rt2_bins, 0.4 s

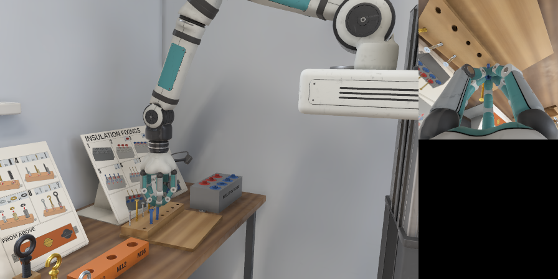R 576 -29 88, 0 0 -100, 4 100 0, 9, tips 0 -12 146, 12 -5 145, 8 10 146, -7 10 146, -12 -4 145. Base. Camera 99 858 432, 34 -93 -15, -94 -35 3

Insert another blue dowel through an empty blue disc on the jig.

0 127 128 182 128 128 128 255 128 128 128 128 129 127 127 128 127 127 127 127 129 128 128 128 128 128
